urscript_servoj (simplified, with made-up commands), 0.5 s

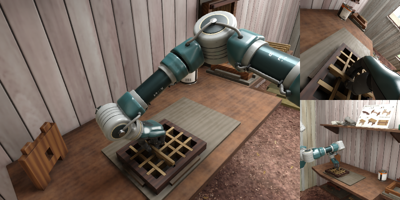R joints 104 22 -123 93 -88 102 -16, 513 -150 54, -3 -6 -100, -16 -99 7, 5, tips 15 37 125, 24 57 125, 6 57 126, -10 43 56, -22 42 51. Torso joints 555. Base. Camera 203 200 544, 54 -64 -55, -80 -60 -9
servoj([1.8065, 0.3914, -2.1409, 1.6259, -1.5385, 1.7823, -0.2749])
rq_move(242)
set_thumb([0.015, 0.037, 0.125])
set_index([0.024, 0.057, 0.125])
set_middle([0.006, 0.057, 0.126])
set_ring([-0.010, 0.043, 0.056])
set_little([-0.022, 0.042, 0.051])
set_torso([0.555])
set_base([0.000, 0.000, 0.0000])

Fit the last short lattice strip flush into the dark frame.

servoj([1.7946, 0.3850, -2.1443, 1.6214, -1.5391, 1.7810, -0.2722])
rq_move(254)
set_thumb([0.017, 0.051, 0.120])
set_index([0.023, 0.052, 0.124])
set_middle([0.006, 0.050, 0.123])
